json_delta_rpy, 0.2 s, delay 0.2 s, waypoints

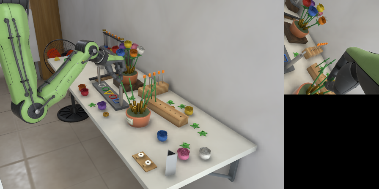R 467 -193 1065, 29 -22 -93, 95 21 25, 0, tips 15 37 124, 17 52 125, 6 44 64, -10 42 56. Base. Camera -199 -951 1492, 65 61 -45, 69 -72 2

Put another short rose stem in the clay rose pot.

{"arm": {"position": {"x": 2.4, "y": -2.7, "z": -9.2}, "rotation": {"roll": 0.0, "pitch": 0.4, "yaw": 0.1}, "grip": 0.01, "thumb": {"thumb_x": 0.8, "thumb_y": 10.3, "thumb_z": -3.0}, "index": {"index_x": 1.8, "index_y": -10.6, "index_z": -4.2}, "middle": {"middle_x": 0.0, "middle_y": 0.0, "middle_z": -0.2}, "ring": {"ring_x": 0.0, "ring_y": -0.4, "ring_z": 0.7}}, "base": {"forward": 0.1, "left": 0.0, "turn_left": 0.0}}
